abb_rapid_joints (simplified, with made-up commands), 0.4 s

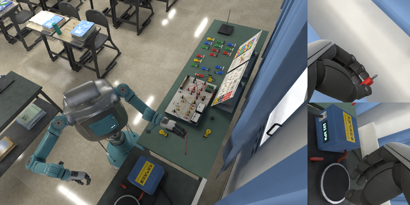R joints 60 59 -33 117 84 -79 -30, 467 -252 352, 32 -12 -94, 34 94 0, 18, tips 15 30 124, 24 63 126, 6 63 126. L joints 65 21 -8 108 -16 -83 20, 602 390 591, 69 42 -59, -50 -31 -81, 8, tips 15 -34 125, 24 -57 126, 6 -57 125. Torso joints 379. Base. Camera 954 155 1607, -52 17 -84, 48 87 -12
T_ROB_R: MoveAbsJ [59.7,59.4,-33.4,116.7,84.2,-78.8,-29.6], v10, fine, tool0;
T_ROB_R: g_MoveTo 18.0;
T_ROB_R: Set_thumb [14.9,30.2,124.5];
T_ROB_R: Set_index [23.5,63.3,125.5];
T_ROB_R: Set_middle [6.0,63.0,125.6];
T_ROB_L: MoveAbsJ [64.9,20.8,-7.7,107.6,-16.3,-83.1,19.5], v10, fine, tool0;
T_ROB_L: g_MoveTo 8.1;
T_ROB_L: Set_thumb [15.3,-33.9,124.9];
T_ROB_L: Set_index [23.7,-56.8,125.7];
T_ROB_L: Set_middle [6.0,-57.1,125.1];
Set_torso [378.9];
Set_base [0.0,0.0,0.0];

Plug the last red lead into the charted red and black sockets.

T_ROB_R: MoveAbsJ [59.6,59.4,-33.4,116.7,84.2,-78.8,-29.6], v100, fine, tool0;
T_ROB_R: g_MoveTo 18.3;
T_ROB_R: Set_thumb [14.3,30.4,124.8];
T_ROB_R: Set_index [23.5,63.3,125.6];
T_ROB_R: Set_middle [5.9,63.0,125.6];
T_ROB_L: MoveAbsJ [66.9,16.4,-11.0,102.8,-17.8,-80.0,21.6], v50, fine, tool0;
T_ROB_L: g_MoveTo 0.0;
T_ROB_L: Set_thumb [16.2,-44.6,122.0];
T_ROB_L: Set_index [22.7,-51.4,123.8];
T_ROB_L: Set_middle [6.3,-53.3,123.9];
Set_base [-3.6,1.7,3.5];
